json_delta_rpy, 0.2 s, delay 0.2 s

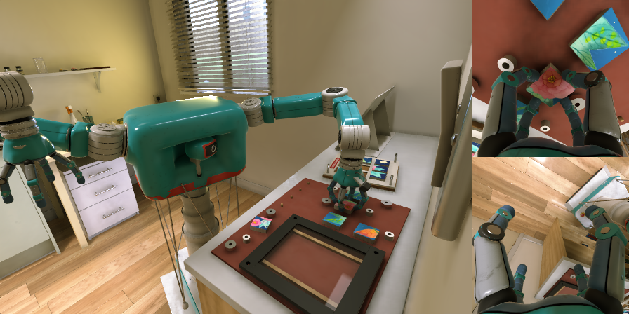R 272 -410 233, 0 0 -100, 0 100 0, 120, tips 0 -67 123, 66 0 123, 0 66 123, -66 0 123. L 502 321 31, 0 0 -100, 30 -95 0, 45, tips 0 30 123, 29 0 123, 0 -29 123, -29 0 123. Base. Camera 899 -249 472, -82 42 -38, 49 87 -8

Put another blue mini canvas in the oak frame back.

{"left": {"position": {"x": -15.6, "y": 31.7, "z": 20.4}, "rotation": {"roll": 0.0, "pitch": -0.1, "yaw": 0.9}, "grip": 0.24}}
